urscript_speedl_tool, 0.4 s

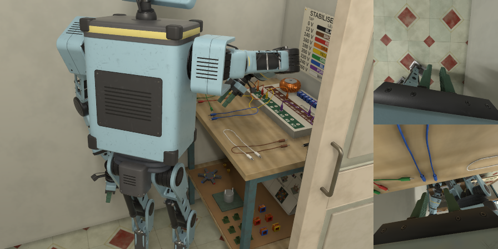R 159 777 1488, -63 74 -24, 36 0 -93, 40. L -409 1208 1303, -25 97 -7, -14 4 99, 20. Base. Camera 1682, -1 52 86, 100 2 0

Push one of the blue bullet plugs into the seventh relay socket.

speedl(in_tool([0.001, -0.004, 0.097, 0.03, -0.31, 0.04]), a=5) # right
rq_move(163) # right
speedl(in_tool([0.000, 0.000, 0.000, 0.00, 0.00, 0.00]), a=5) # left
rq_move(208) # left
set_base([0.000, 0.000, 0.000])
